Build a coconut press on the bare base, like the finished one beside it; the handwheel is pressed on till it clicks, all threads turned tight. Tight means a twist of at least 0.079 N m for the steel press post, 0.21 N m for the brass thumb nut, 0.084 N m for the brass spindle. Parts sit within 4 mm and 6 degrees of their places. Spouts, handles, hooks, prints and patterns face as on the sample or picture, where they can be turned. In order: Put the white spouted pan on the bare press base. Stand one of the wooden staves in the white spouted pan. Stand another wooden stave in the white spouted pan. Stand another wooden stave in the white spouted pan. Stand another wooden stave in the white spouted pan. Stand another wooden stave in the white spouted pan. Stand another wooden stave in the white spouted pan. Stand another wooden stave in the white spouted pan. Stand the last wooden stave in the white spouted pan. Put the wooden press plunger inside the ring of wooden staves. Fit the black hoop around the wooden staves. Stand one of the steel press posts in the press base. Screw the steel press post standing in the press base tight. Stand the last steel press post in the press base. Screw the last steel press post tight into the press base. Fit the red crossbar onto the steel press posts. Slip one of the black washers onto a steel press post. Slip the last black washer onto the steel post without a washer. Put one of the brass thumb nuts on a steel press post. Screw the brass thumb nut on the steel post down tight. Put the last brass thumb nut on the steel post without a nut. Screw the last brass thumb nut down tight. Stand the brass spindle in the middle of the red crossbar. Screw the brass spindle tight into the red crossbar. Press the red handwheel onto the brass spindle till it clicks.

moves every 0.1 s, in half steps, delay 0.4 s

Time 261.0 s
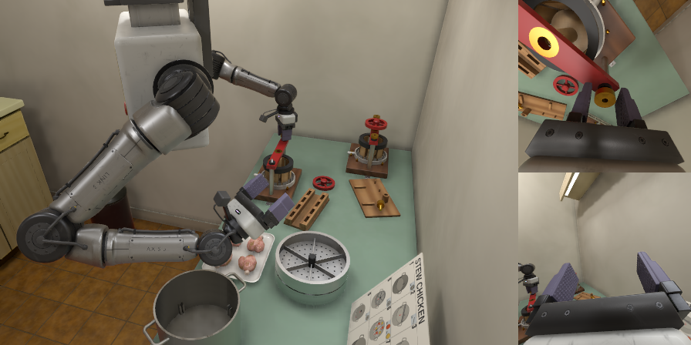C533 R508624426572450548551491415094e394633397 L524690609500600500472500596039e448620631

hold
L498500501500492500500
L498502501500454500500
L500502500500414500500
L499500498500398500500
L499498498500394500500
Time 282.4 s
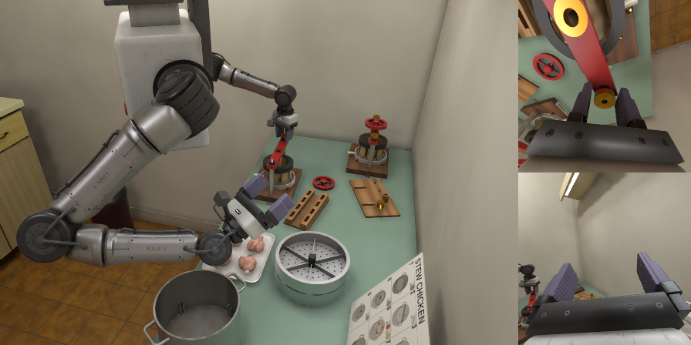C533 R508624426572450548551491415094e394633397 L523691609500600500419500558039e447623630

L500500500500398500500
L500500500500398500500
L500500500500398500500
L500500500500398500500
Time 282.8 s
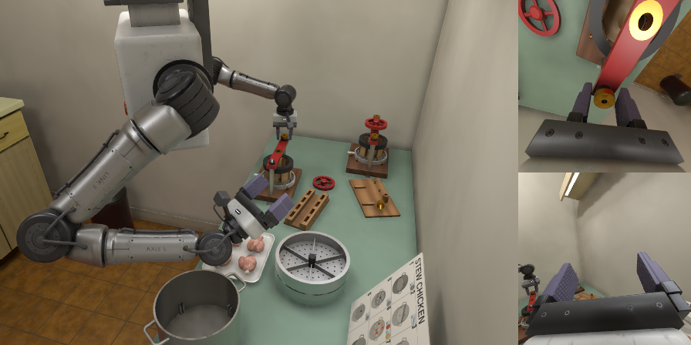C533 R508624426572450548551491415094e394632397 L523691609500600500401500485039e446626629

L500500500500398500500
L500500500500398500500
L500500500500398500500
L502500499500398500500
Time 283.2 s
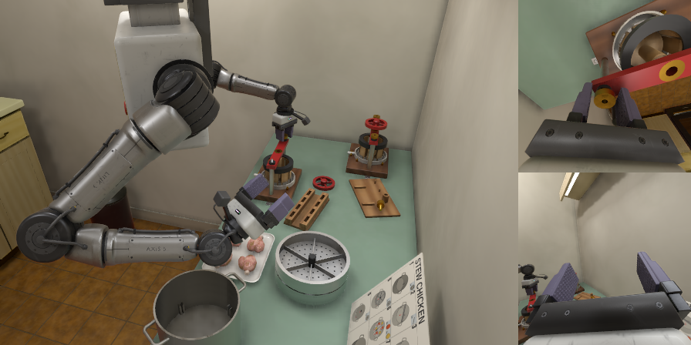C533 R508624426572450548551491415094e394633397 L523691609500600500440500420039e445630626

L500500500500398500500
L500500500500400500500
L500502500500400500500
L500502500500398500500
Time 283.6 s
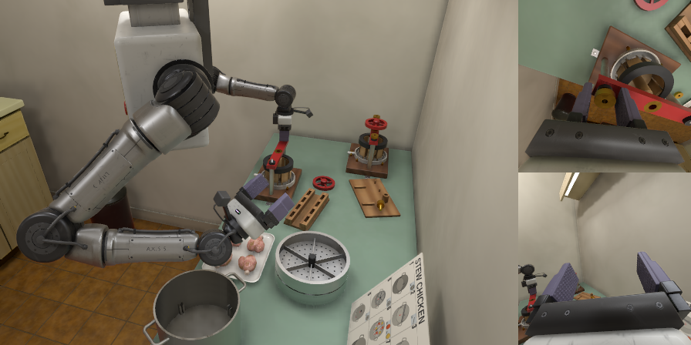C533 R508624426572450548551491415094e394633397 L523691609500600500514500401039e443635623

L500500500500398500500
L500500500500398500500e499526477
L502500499500398500500
L500500500500398500500
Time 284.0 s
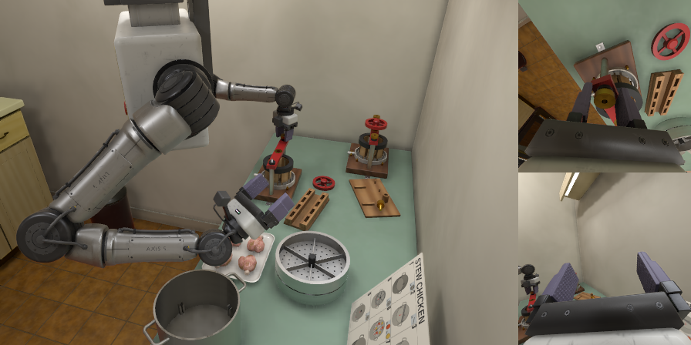C533 R508624426572450548551491415094e394633397 L524691609500600500579500438039e442641618

L499500498500404500493
L499500498500438500500
L500500500500474500493
hold
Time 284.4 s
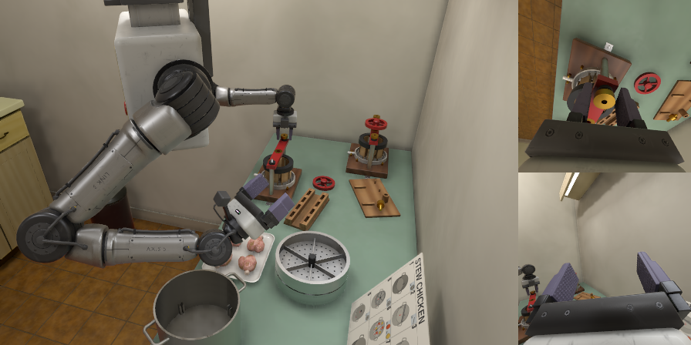C533 R508624426572450548551491415094e394633397 L524691610500600500599500511039e442648612

L500500500500498500493
hold
L500500500500500500493
hold
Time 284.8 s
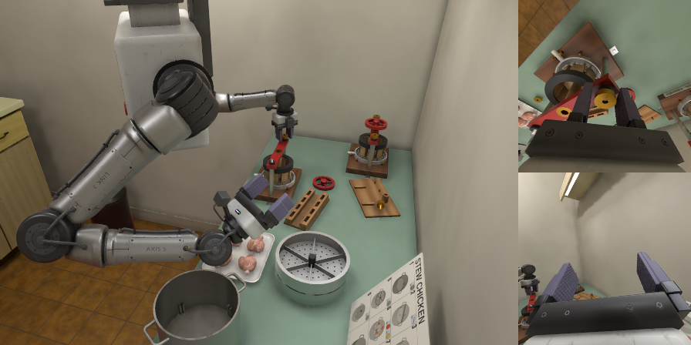C533 R508624426572450548551491415094e394633397 L523691610500600500587500548032e442651609

L500500500500502500493
hold
hold
L500500500500544500500
L500500500500590500500
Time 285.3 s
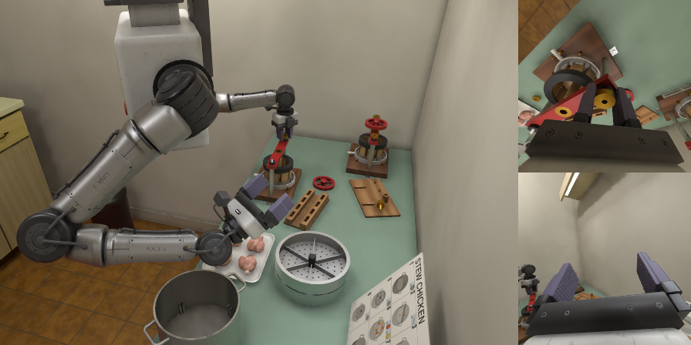C533 R508624426572450548551491415094e394633397 L523691610500600500587500549030e442651609

L500500500500606500500
L500500500500606500500
L500500500500606500500
L500500500500602500500
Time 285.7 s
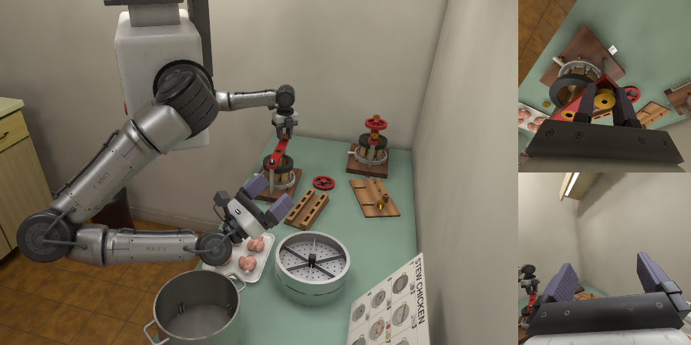C533 R508624426572450548551491415094e394633397 L523691610500600500599500517030e442648612

L500500500500576500500
L500500500500550500500
L500500500500538500500
L500500500500534500500
